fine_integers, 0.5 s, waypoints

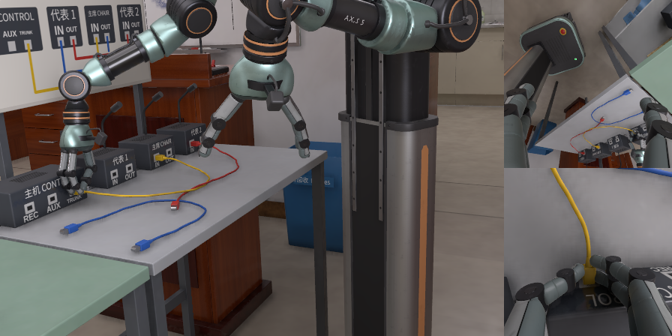R 426 -446 821, 12 9 -99, 82 55 15, 7, tips 0 -12 144, 12 10 146, -12 14 147. L 315 159 999, -7 -36 -93, 93 -36 7, 126, tips 0 75 145, 12 -74 147, -12 -74 147. Base. Camera 765 881 1194, -50 -82 -26, -84 53 -6
42579,-44617,82080,14523,27109,2125,687,0,-1195,14372,1152,1026,14571,-1152,1378,14671,31523,15874,99906,23616,15935,-3872,12610,0,7514,14544,1152,-7409,14653,-1151,-7408,14653,0,0,0

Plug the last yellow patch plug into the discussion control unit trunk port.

42677,-44684,82202,14442,27005,2012,0,0,1528,12727,1151,-1175,13397,-1152,-1181,13425,31601,15716,99901,23635,15952,-3867,12610,0,7515,14544,1152,-7410,14652,-1152,-7410,14652,-1,1,0
